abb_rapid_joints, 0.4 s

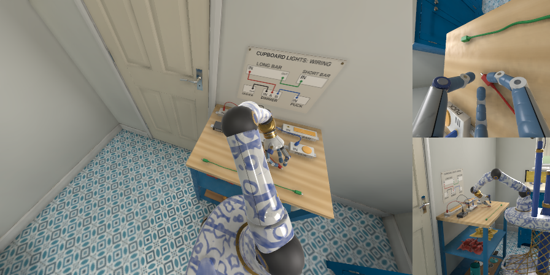R joints -47 54 -50 99 2 70 -57, 435 -50 34, -39 -60 -69, 38 58 -72, 25, tips 0 -22 146, 18 10 146, -18 10 145. Torso joints 495. Base. Camera 9 179 661, 55 22 -80, 37 -93 0
MoveAbsJ [-47.2,53.7,-50.1,99.1,1.7,70.2,-57.0], vmax, fine, tool0;
g_MoveTo 25.4;
Set_thumb [0.0,-21.6,146.1];
Set_index [17.6,10.0,145.5];
Set_middle [-17.6,10.0,145.5];
Set_torso [495.4];
Set_base [0.0,0.0,0.0];

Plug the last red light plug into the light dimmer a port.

MoveAbsJ [-47.2,55.6,-50.1,99.2,3.2,68.9,-57.3], vmax, fine, tool0;
g_MoveTo 29.2;
Set_thumb [0.0,-22.3,146.8];
Set_index [19.8,11.2,146.5];
Set_middle [-19.9,11.2,146.5];
